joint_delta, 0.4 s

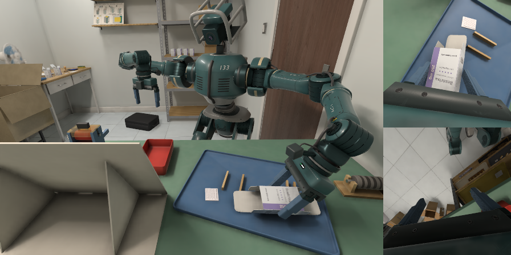R joints 117 66 -98 128 -71 97 -118, 333 -249 124, 0 0 -100, -2 100 0, 110. L joints 99 51 -110 50 -47 74 -74, 601 391 44, 21 -48 -85, -91 -41 1, 77. Torso joints 251. Base. Camera 1014 382 424, -78 -44 -44, -48 88 -3

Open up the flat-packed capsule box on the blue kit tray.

L506506499513497498507485 B500500500
